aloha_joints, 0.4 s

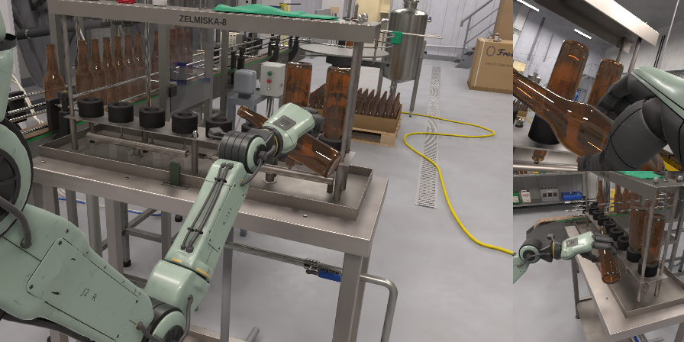R joints -37 31 102 -6 -46 22, 689 477 175, 55 57 -61, 66 14 73, 59, tips 18 16 149, 27 94 150, 5 95 150, -16 94 146. Torso joints 577. Camera 158 -426 498, 41 84 -36, 91 -42 6
[-0.650, 0.536, 1.786, -0.104, -0.798, 0.380, 0.51, 0.018, 0.016, 0.149, 0.027, 0.094, 0.150, 0.005, 0.095, 0.150, -0.016, 0.094, 0.146, 0.577]

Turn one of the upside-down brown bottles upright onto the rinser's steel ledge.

[-0.590, 0.482, 1.786, -0.069, -0.722, 0.657, 0.38, 0.019, 0.037, 0.146, 0.027, 0.084, 0.149, 0.005, 0.088, 0.149, -0.015, 0.090, 0.145, 0.577]
